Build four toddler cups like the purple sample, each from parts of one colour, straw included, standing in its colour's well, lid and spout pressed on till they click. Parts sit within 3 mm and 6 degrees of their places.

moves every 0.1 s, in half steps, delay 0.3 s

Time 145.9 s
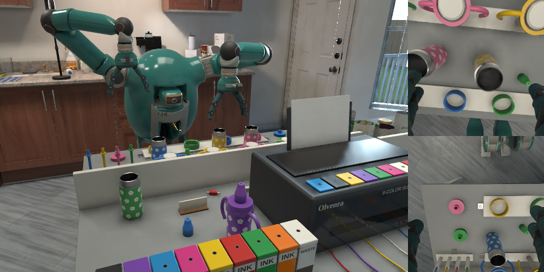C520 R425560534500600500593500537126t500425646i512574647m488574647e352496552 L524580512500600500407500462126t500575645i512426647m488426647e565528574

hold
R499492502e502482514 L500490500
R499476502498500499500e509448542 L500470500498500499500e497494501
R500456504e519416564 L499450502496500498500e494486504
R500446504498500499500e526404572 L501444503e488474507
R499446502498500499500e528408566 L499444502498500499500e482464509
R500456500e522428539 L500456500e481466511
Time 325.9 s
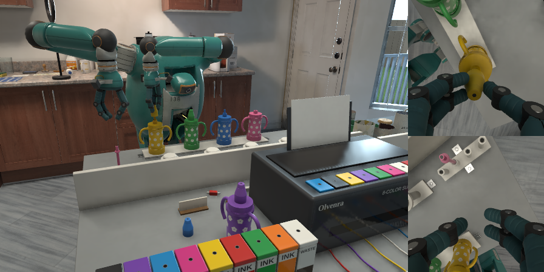C520 R424570475500600500402500522019t500481645i512518646m488517646e358508511 L450577525501600501481501402015t500516646i512484646m488484646e520520550

L500522500
L500520500
L500520500
L500520500
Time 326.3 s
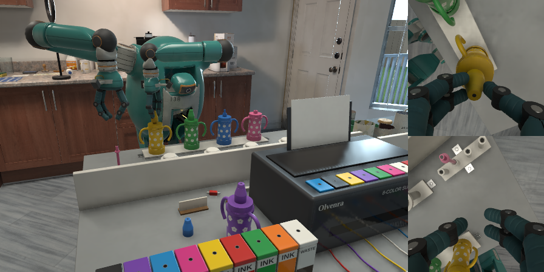C520 R424570475500600500402500522019t500481645i512518646m488517646e358508511 L450583524501600501481501402015t500516646i512484646m488484646e520523550

L500528500t500488495i500511496m500510496
L500534500t500485493m500511496
Lt500483493i500512496m500512496
hold
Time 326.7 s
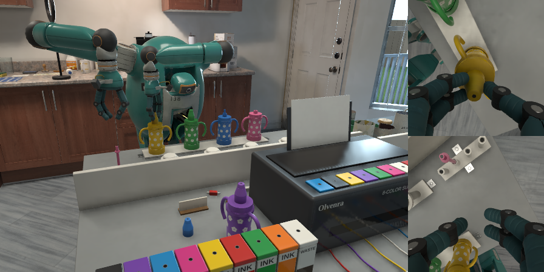C520 R424570476500600500402500522019t500481645i512518646m488517646e358508511 L450585524501600500481501402015t500516645i512484646m488484646e520524550

L499518502t500484494m500513496
R499498497 L499506502
L499496502
L499488502
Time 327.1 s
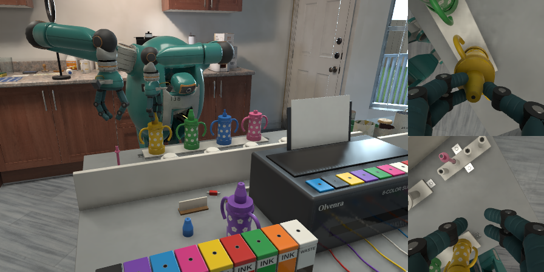C520 R424571476500600500402500522019t500481645i512518646m488517646e358508511 L450586524501600501481501402015t500516644i512483645m488484646e520525550

hold
L500492500t500490496i500510497m500510497
hold
hold
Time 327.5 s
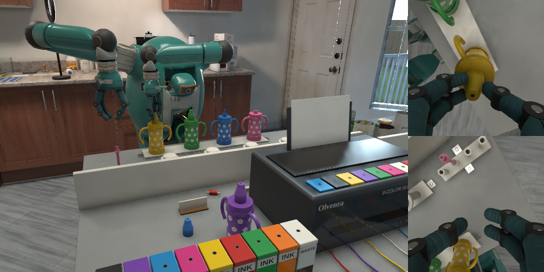C520 R424570475500600500402500522019t500481645i512518646m488517646e358508511 L450584525501600501481501402015t500515645i512483646m488484646e520524550

hold
L500506500
L500510500
hold
L500502500i500509497
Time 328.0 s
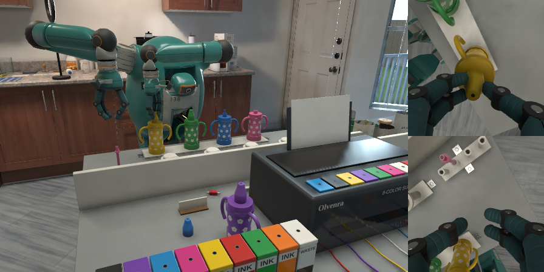C520 R424570475500600500402500522019t500481645i512518646m488517646e358508511 L450584525501600501481501402015t500515645i512483646m488484647e520524550

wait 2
R510512473500498500500 Lt500494498i500505499m500505499
R522524445 L500500500t500500501i500501500m500501500
R529534423500498500500e547512454 Lt500502500i500498500m500498500
R533538414e555514453 L500494500t500503500i500497500m500497500e498500499
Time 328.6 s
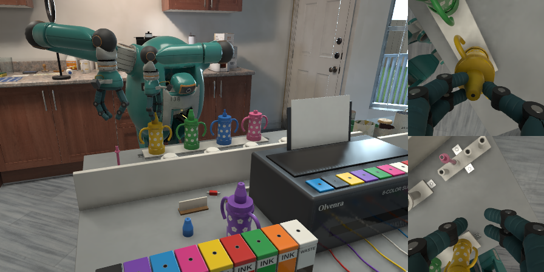C520 R424570475500600500402500522019t500481645i512518646m488517646e358508511 L450585525501600501481501402015t500516645i512483646m488484646e520524550

R529532423498498499500 L500468500t500503499i500496500m500496500
R521530442 L500446500t500508500i500492500m500492500
R512508467 L500430500i500494500
L499442502t500506500
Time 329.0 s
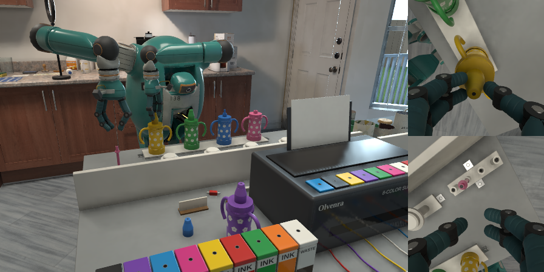C520 R429576460500600500402500521019t500481645i512518646m488517646e368511502 L450584524501600501481501402019t500518645i512481646m488482647e520524550

R500502500 L500464500
hold
R500502500500498500500
hold
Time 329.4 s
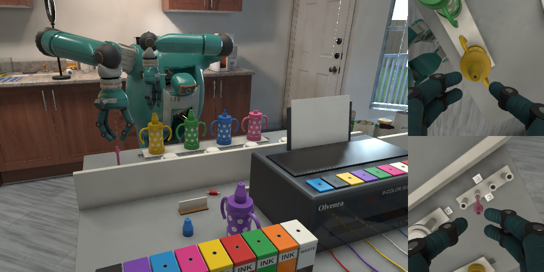C520 R432580452500600500402500520019t500481645i512518646m488517646e373513497 L450572525501600501481501402033t500525645i512475647m488475647e520517550

hold
hold
hold
hold
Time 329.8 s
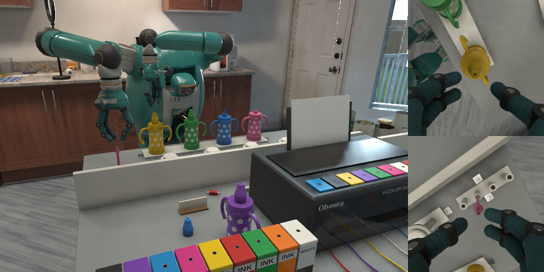C520 R432580452500600500402500519019t500481645i512518646m488517646e373513497 L450570524501600501481501402035t500527645i512474647m488474647e519517551

L499502502
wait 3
R496514502
R493528507
R494534506
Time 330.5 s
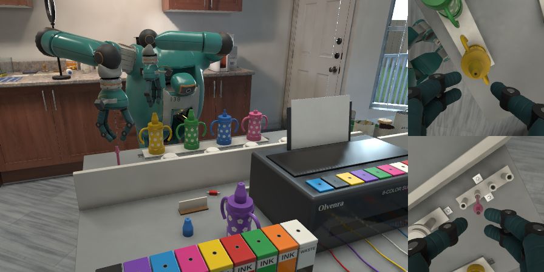C520 R432580452501600500402501519019t500481645i512518646m488517646e373513498 L450570525501600501481501402035t500527645i512474647m488474647e519517551

R499530502
R500520500
hold
R500500500
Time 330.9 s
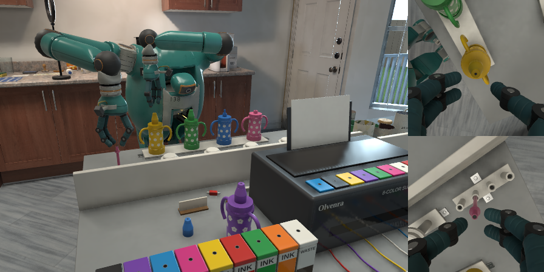C520 R431586453500600500402500519019t500481645i512518646m488517646e372514498 L450570525501600501481501402035t500527645i512474647m488474647e519517551

hold
Rt500503500i500496500m500496500
Rt500504500
Rt500504500i500496500m500495500
Rt500504500i500496500m500495500
Rt500504500i500496500m500495500
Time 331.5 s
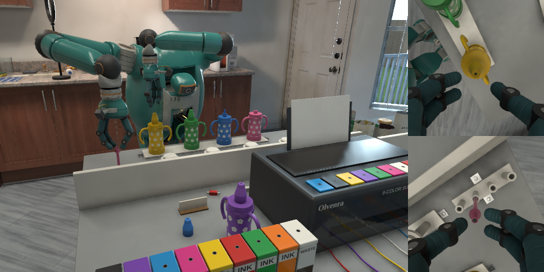C520 R431587453500600500402500519019t500481645i512518646m488517646e372515497 L450570525501600501481501402035t500527645i512474647m488474647e519517551

Rt500504500i500496500m500495500
Rt500504500i500495500m500495500
Rt500504500i500495500m500495500
Rt500504500i500495500m500496500
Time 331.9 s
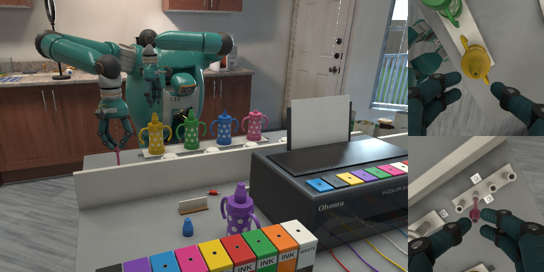C520 R431587453500600500402500519008t500487645i512513646m488511647e372515497 L450570525501600501481501402035t500527645i512474647m488474647e519517551

Rt500501499i500499499m500499499
Rt500504498i500497498m500498498
Rt500507496i500494496m500496497
Ri500494497
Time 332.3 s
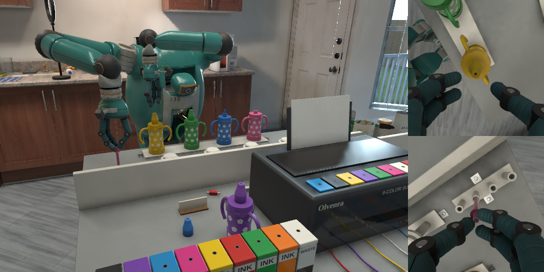C520 R431587453500600500402500519000t500490646i512509647m488506647e372515497 L450570525501600501481501402035t500527645i512474647m488474647e519517551

Ri500493497m500497499
hold
hold
R500472500
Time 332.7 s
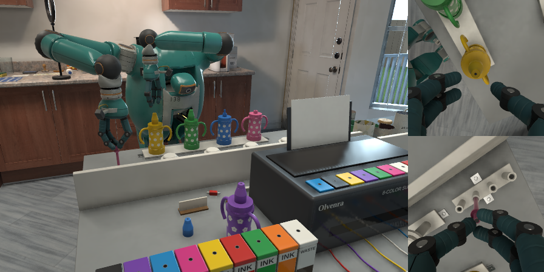C520 R431587453500600500402500519000t500492644i512509646m488503644e372515497 L450570525501600501481501402035t500527645i512474647m488474647e519517551

R502442501
R511424512499502502500
R526422527
R547440548500504500500
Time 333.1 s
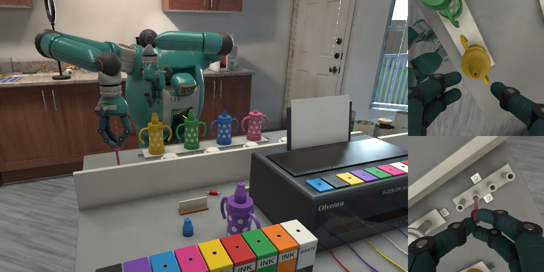C520 R431583453500600500402500519000t500492644i512509646m488502644e372515498 L450570525501600501481501402035t500527645i512474647m488474647e519517551

R565464565501504503500e525482490
R573474575501504503500e536482485
R575474576501506503500
R573476575
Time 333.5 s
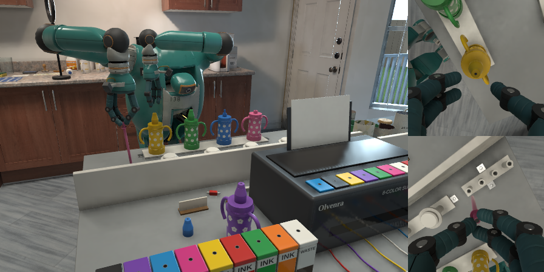C520 R439569461500600499402500521000t500492644i512509646m488502644e373511498 L450570525501600501481501402035t500527645i512474647m488474647e519517551

R572474572500504500500
R574474573500506500500
R573474575499506502500
R573476575501506503500e575476488
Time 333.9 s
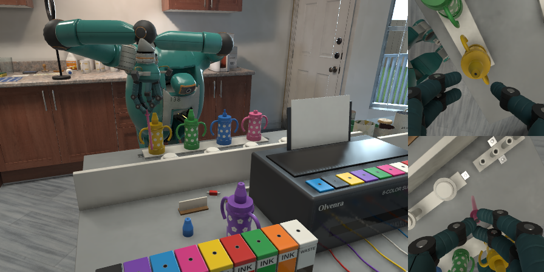C520 R455564477498600499403498524000t500492644i512509646m488502644e382507494 L450570525501600501481501402035t500527645i512474647m488474647e519517550

R574476573
R572474572500504500500
R571474574499506502500
R573474575499506502500
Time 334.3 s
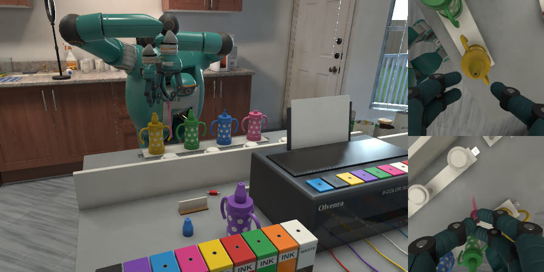C520 R472558493497600499404497529000t500492644i512509646m488502644e397504491 L450570525501600501481501402035t500527645i512474647m488474647e519517551

R571476571500506500500e587474514
R560480559502504501500e571478516
R543486543e555484515
R523492523500502500500
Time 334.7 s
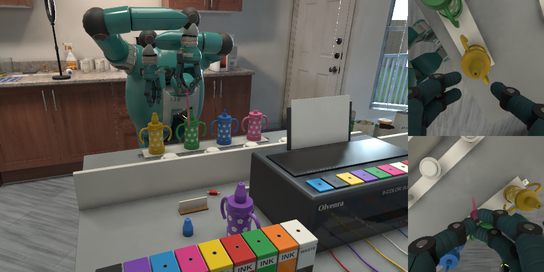C520 R486553507495600498405496532000t500492644i512509646m488502644e416499491 L450570525501600501481501402035t500527645i512474647m488474647e519517551

hold
hold
hold
hold
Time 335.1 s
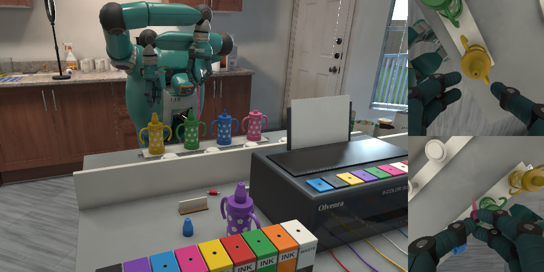C520 R496550517494600499406495534000t500492644i512509646m488502644e428495494 L450571525501600501481501402035t500527645i512474647m488474647e519517550

Le498474506
Le495446511
L500498500500502500500e493436514
Le490440515
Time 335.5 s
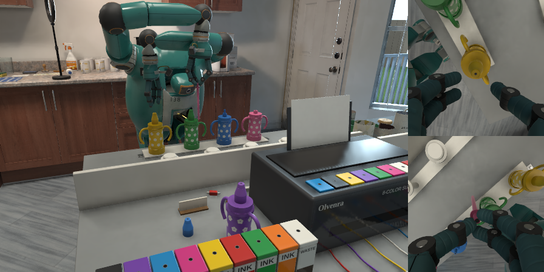C520 R496550517495600499406496534000t500492644i512509646m488502644e428495494 L450571525501600501481501402035t500527645i512474647m488474647e519517550

R500500500 L500500500e485440516
Le488456514
hold
hold
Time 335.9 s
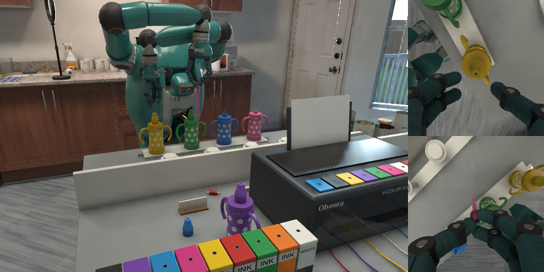C520 R496550517495600499406496534000t500492644i512509646m488502644e428495494 L450570525501600501480501402035t500527645i512474647m488474647e518504553

hold
hold
Rt500504499i500492497
B503501505
B512503520
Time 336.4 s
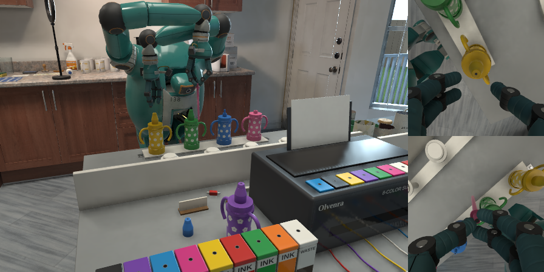C520 R495550517495600499406496534000t500492644i512509646m488502644e428495494 L450570525501600501480501402035t500527645i512474647m488474647e517499555

B522506538
B530509552
B534511558
B533511556
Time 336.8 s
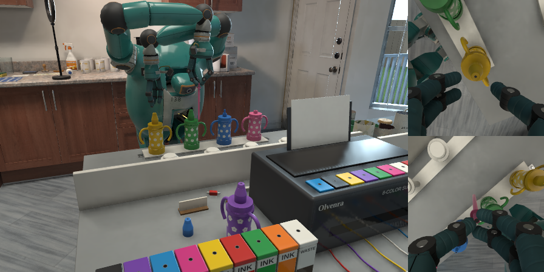C520 R497549517495600498406496533000t500492645i512509646m488502644e432495492 L451570524501600501481501402035t500527645i512474647m488474647e519499555

B526509546
B517505531
hold
hold
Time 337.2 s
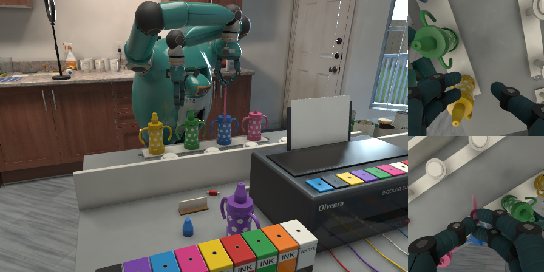C520 R522550515495600498402495518000t500492645i512509646m488502644e463495481 L476571515501600501497501400035t500527645i512474647m488474647e538499557

hold
hold
hold
hold
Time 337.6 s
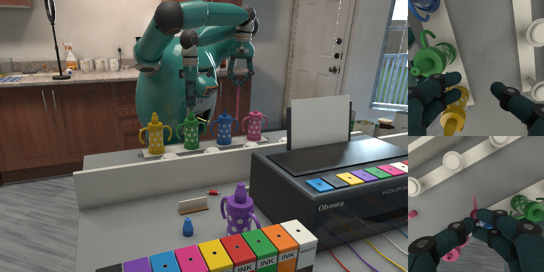C520 R533550517495600497401495511000t500492645i512509646m488502644e473495478 L488570513501600501505501400035t500527645i512474647m488474647e545499559

hold
hold
hold
hold
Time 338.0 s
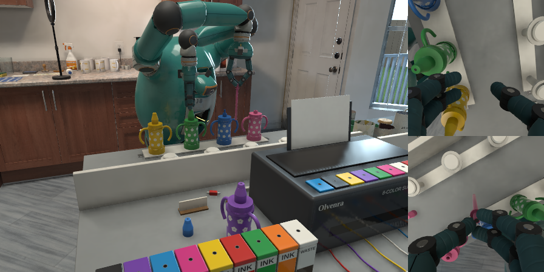C520 R533550517495600497401495511000t500492645i512509646m488502644e473495478 L487571513501600501504501400035t500527645i512474647m488474647e544499559

R522498480 L520500522
R546494458 L540500547
R565494443 L560500565
R576492432 L573500574
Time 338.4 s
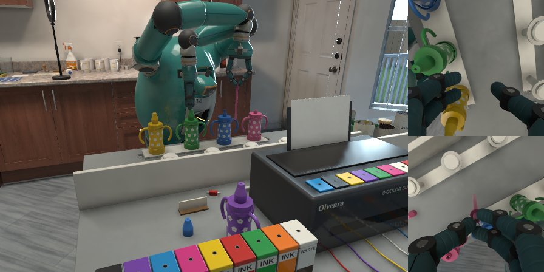C520 R533550517495600497401496511000t500492645i512509646m488502644e473495478 L487570513501600501504501400035t500527645i512474647m488474647e544499559

R581492428 L582500571
R578492431 L588500563
R565494440 L596500551
R551496458 L600500541
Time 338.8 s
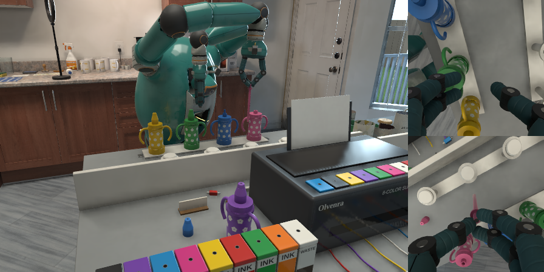C520 R546548505495600498401495511000t500492645i512509646m488502644e479498480 L499570526501600501505501400035t500527645i512474647m488474647e559496567

R534498493 L603500535
R523498522 L603500535e562504582
R517498536 L603500535e554504586
R517500539t500506498 L603500535
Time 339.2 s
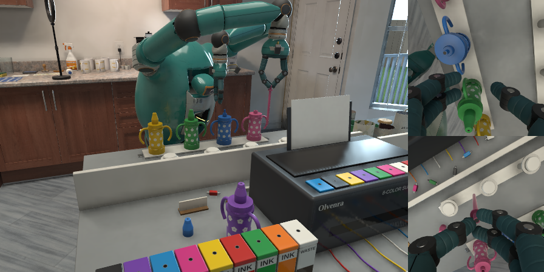C520 R560547492495600498401495511000t500492645i512509646m488502644e489501486 L520570538500600501505501400035t500527645i512474647m488474647e577496582

R519498542 L603500533
R518500546 L605500531501502499500
R512500560500498500500 L606498527499504499500
R505500574 L607496521499504499500
